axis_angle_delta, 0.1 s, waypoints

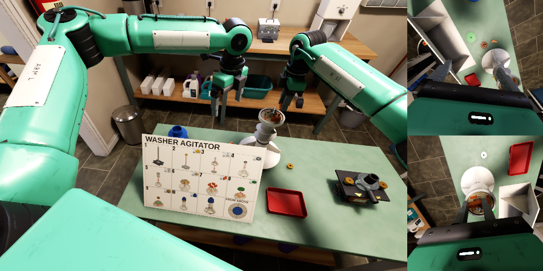R 730 -33 305, 0 0 -100, -96 -27 0, 32. L 600 147 342, -1 0 -100, 92 -39 -1, 110. Base. Camera 130 32 700, 63 27 -73, 39 -92 0

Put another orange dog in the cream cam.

right position: 0.0 0.0 -0.2; rotation: -0.04 0.00 1.00 0.9; gripper: 3.1
left position: 0.0 0.0 0.0; rotation: 0.65 -0.26 -0.71 0.3; gripper: 11.0
base: 0.0 0.0 0.0
